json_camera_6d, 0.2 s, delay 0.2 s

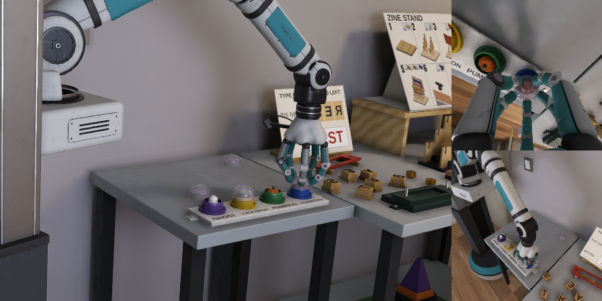R 182 64 1813, -8 96 26, 96 1 27, 38, tips 0 -27 146, 26 -9 146, 16 21 146, -15 22 146, -26 -8 146. Base. Camera 1427, 8 -96 -26
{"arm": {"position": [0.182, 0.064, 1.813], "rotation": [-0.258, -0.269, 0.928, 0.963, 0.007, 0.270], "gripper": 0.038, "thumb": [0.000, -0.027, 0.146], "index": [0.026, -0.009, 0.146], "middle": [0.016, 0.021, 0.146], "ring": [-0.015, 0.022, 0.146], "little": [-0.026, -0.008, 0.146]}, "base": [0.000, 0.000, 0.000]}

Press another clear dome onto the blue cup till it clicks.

{"arm": {"position": [0.180, 0.080, 1.818], "rotation": [-0.258, -0.269, 0.928, 0.963, 0.006, 0.270], "gripper": 0.023, "thumb": [0.000, -0.012, 0.139], "index": [0.006, -0.001, 0.136], "middle": [0.005, 0.004, 0.136], "ring": [-0.003, 0.003, 0.135], "little": [-0.006, 0.000, 0.135]}, "base": [0.000, 0.000, 0.000]}
